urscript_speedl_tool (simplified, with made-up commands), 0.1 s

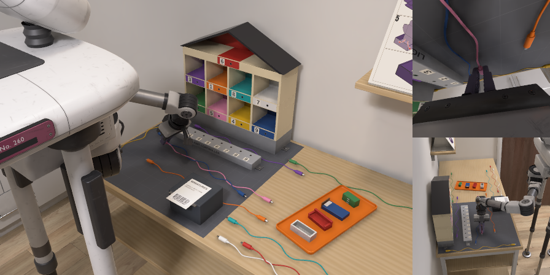R -163 828 1299, -41 83 39, -69 0 -72, 11. Base. Camera 865, -1 53 85, 100 2 0

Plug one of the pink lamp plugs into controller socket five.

speedl(in_tool([-0.022, -0.007, -0.079, -0.08, 0.69, -0.18]), a=5)
rq_move(255)
set_base([0.000, 0.000, 0.00])
